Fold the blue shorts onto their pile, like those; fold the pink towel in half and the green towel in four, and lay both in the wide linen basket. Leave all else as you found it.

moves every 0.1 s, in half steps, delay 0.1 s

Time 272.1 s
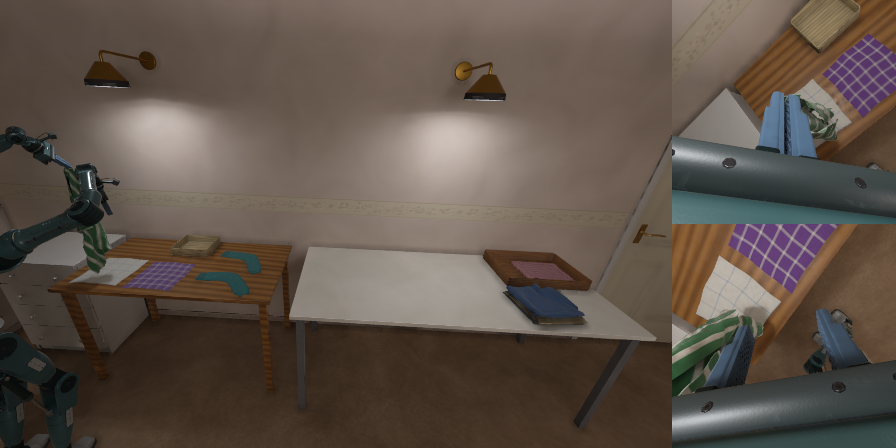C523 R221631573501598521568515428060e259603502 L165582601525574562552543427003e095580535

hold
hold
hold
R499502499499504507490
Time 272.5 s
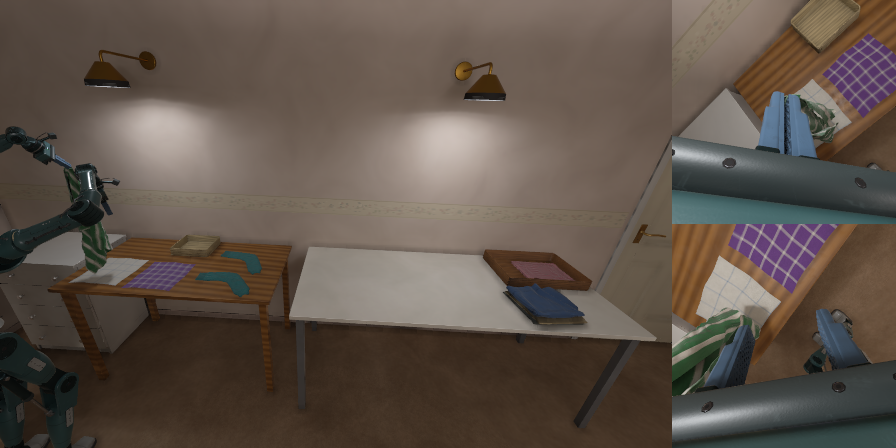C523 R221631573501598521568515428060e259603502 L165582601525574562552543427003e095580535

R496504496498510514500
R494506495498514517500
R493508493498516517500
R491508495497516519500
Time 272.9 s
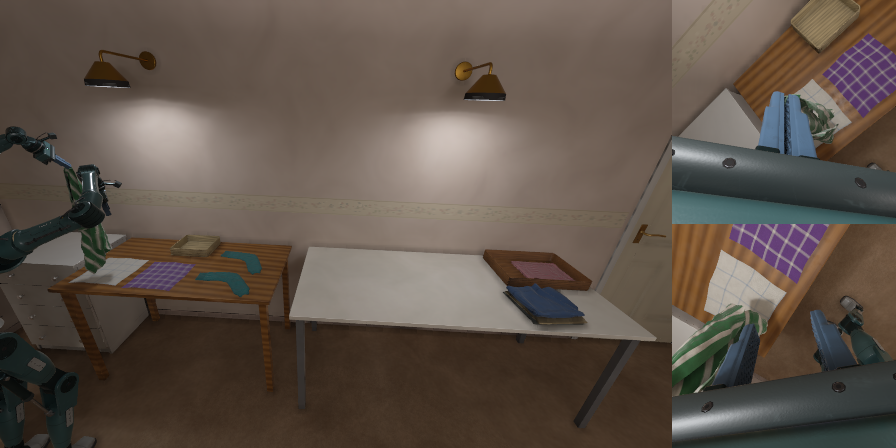C523 R220632572493598520560520423050e260604501 L165582601525574562552543427003e095580535

R491508495497516521500
R491508495498518523500
R491508495497520524500
R491506495497520524500
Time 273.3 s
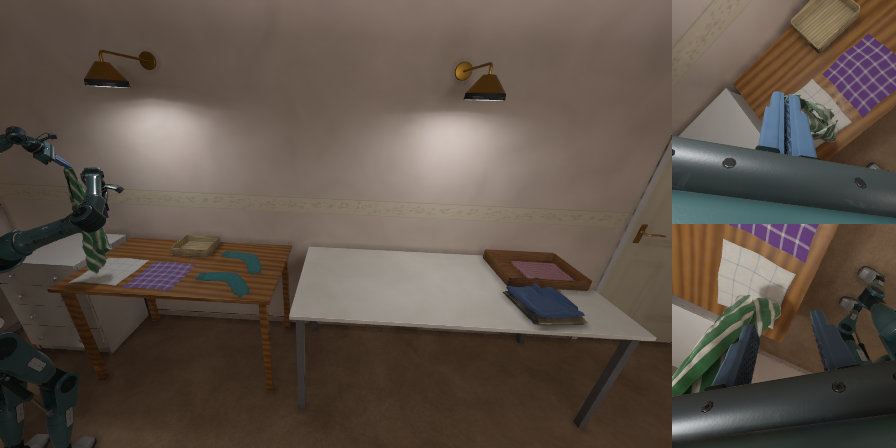C523 R218634571479596520544528415050e263609498 L165582601525574562552543427003e095580535

R491506495497520524500
R490508494497522527500
R490508494497522527500
R488508495497522527500
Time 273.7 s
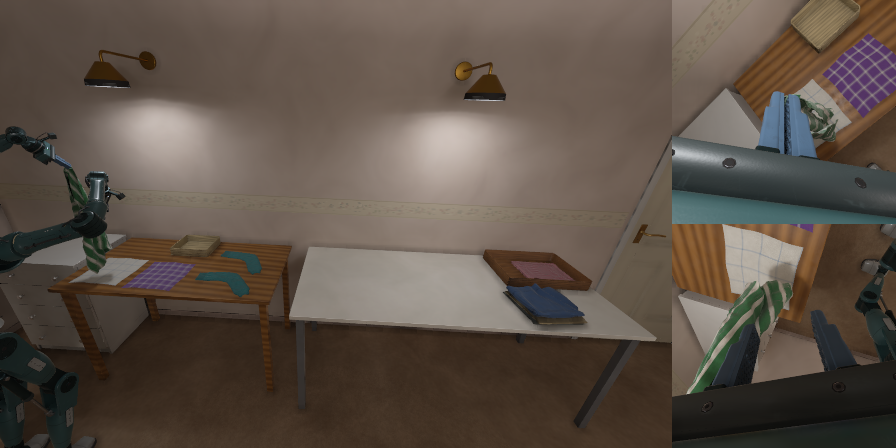C523 R216635570466591522526532409050e264612495 L165582601525574562552543427003e095580535

R488508495496524529500
R491508495496524529500
R491508495497524530500
R491508495497524530500
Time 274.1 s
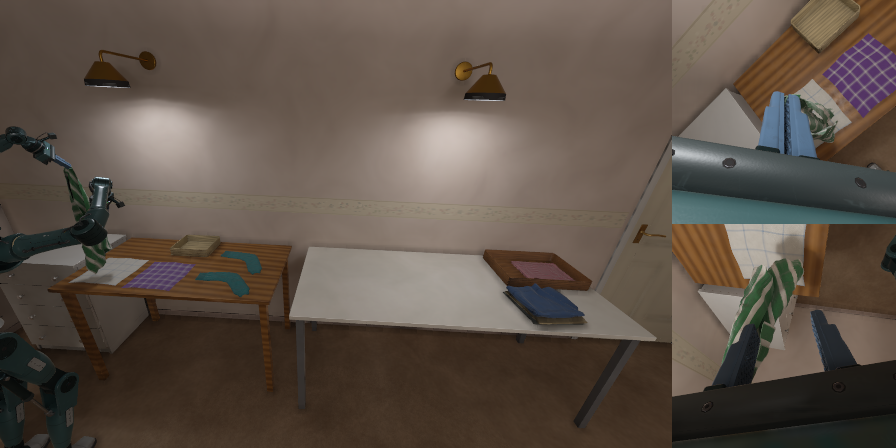C523 R214637568451582528500533405050e267619489 L165582601525574562552543427003e095580535

R491506495496522529500
R490506496497522527500
R490506496499524528500
R493506496496524529500
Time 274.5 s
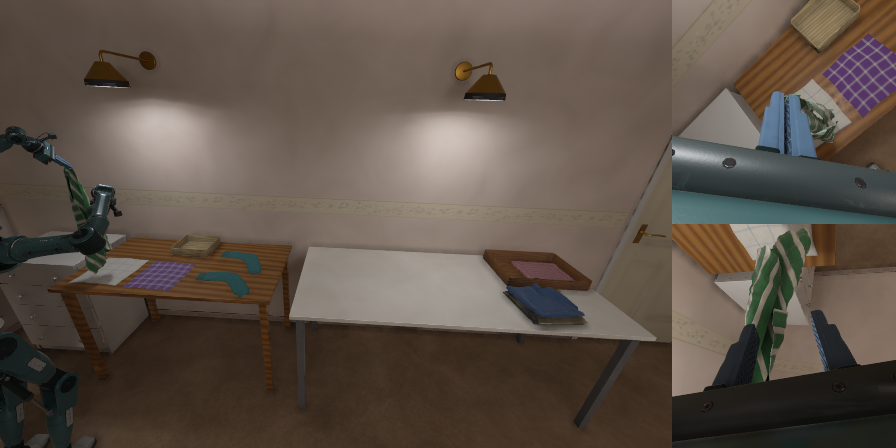C523 R212638568440572536477529407050e269625482 L165582601525574562552543427003e095580535

R493506496496522529500
R493506496497522527500
R493506496499520526500
R494506498497520524500
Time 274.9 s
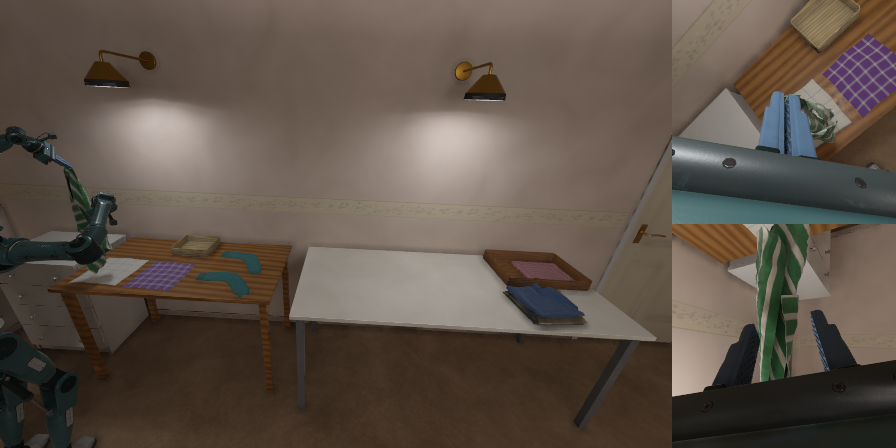C523 R210639567434560545457520412050e269631475 L165582601525574562552543427003e095580535

R494506498497520524500
R496504496498518523500
R496504496497518521500
R497504497498516520500e495524479
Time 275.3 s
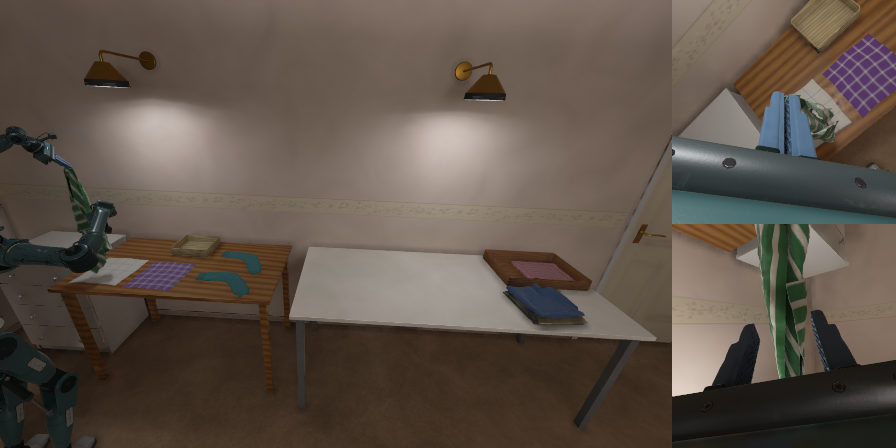C523 R209640566432550554443510418050e269635469 L165582601525574562552543427003e095580535

R496504499500516518500
R496504499498514517500
R497504497497512516500
hold
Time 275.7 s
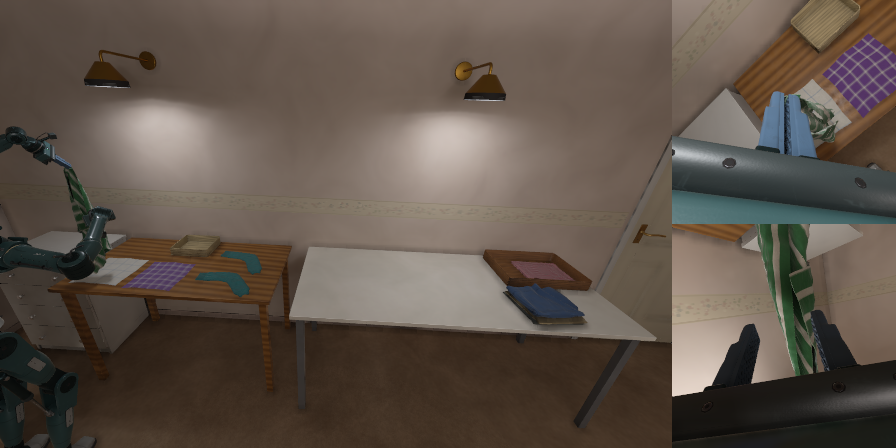C523 R208641566432542560434501425050e268639464 L165582601525574562552543427003e095580535

R500502500500502503500
hold
R500500500
hold
